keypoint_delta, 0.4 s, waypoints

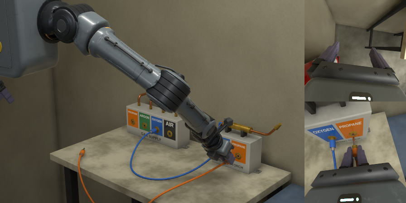R 261 763 1668, 48 72 50, 73 0 -69, 17. L -681 689 2201, 42 87 27, 67 -9 -74, 94. Base. Camera 1674, -1 31 95, 100 2 0

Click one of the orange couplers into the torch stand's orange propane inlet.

R519499519515497491490498514 L500500500 B500500500
